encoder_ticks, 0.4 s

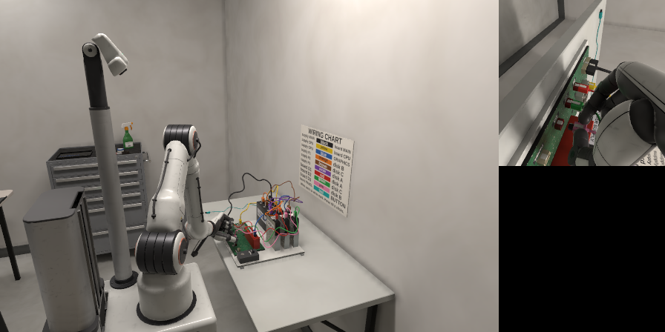R joints -65 36 131 44 -63 -58, 420 471 56, 85 0 -53, 0 100 1, 0, tips 24 51 155, 26 81 157, 9 64 89, -14 62 79, -31 59 72. Torso joints 535. Base. Camera 36 -789 814, 32 90 -29, 94 -34 -1
1305,2463,3539,2547,1332,1389,0,24,51,155,26,81,157,9,64,89,-14,62,79,-31,59,72,535,0,0,2048

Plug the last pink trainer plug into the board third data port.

1306,2463,3538,2546,1332,1389,0,25,60,151,27,71,153,9,64,88,-15,61,79,-31,60,72,535,0,0,2048
